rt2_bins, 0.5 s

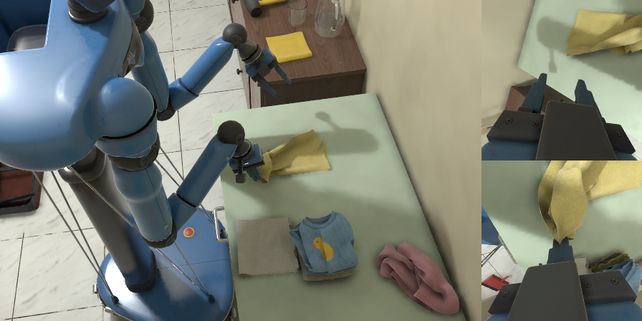R 359 -28 889, 29 0 -96, 96 0 29, 2. L 477 235 989, 57 -28 -77, -82 -20 -54, 51. Base. Camera 258 -890 2172, 4 58 -81, 99 -13 -5

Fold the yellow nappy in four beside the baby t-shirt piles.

0 83 112 92 128 161 128 255 128 128 128 128 128 128 116 128 128 128
